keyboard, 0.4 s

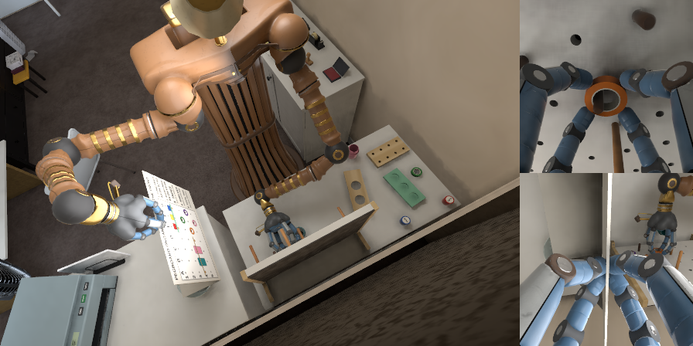R -473 790 209, 19 98 10, 93 -15 -33, 3, tips 0 -10 178, 12 0 178, 1 12 179, -11 0 178. L -67 1222 176, 45 -2 -89, -37 91 -21, 50, tips 0 35 179, 34 0 179, 0 -35 180, -35 0 179. Base. Camera 2141, -15 90 41, 99 17 0

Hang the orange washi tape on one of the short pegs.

R> x3 index -1 -1 0 middle -1 -1 -1 L> z16 thumb 0 8 0 index 9 0 0 middle 0 -9 -1 ring -8 0 0
